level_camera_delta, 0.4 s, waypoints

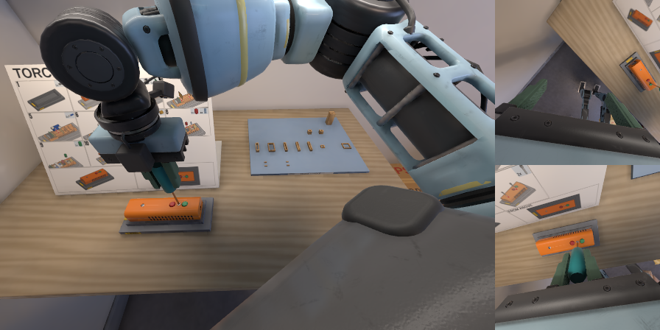R -150 272 205, 0 100 0, 100 0 4, 25. L -416 145 19, 0 100 0, 83 0 56, 110. Base. Head -34 48. Camera 411, 0 74 67, 100 0 0

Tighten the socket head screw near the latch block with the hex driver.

R500500500500593501476 L500501500500500500500 B500500500 E502500
